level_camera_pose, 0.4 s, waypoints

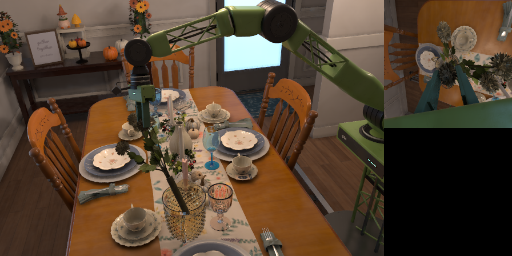R -186 570 1014, 0 95 -30, -54 26 80, 33. Camera 1772, -2 50 87, 100 4 0
R453643504500595470446526580033

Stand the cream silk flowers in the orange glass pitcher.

R455657503501595470446526580030
